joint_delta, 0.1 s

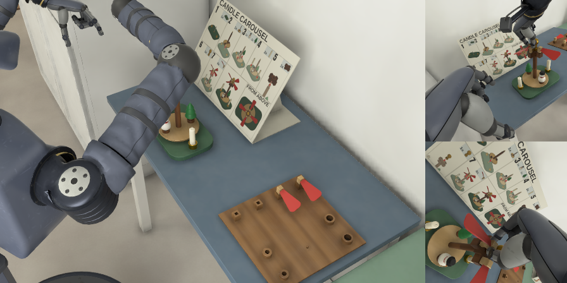R joints 109 7 -104 73 78 -102 79, 597 -68 992, -23 -29 -93, 89 -44 -8, 3, tips 15 33 124, 16 56 126, 6 45 63, -10 43 56, -22 42 51. L joints 61 46 -29 89 97 -84 -2, 562 215 1031, -15 -41 -90, -74 66 -17, 59, tips 15 3 125, 15 -97 125, 6 -44 74, -10 -40 66, -22 -39 60. Torso joints 596. Base. Camera -324 -739 1838, 61 36 -71, 50 -87 -1

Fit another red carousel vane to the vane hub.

R492500497504494503507497t501511497i502487495m500500500r500500500l500500500 L500500500501500500501501t500500500m500500500r500500500l500500500 B500500500
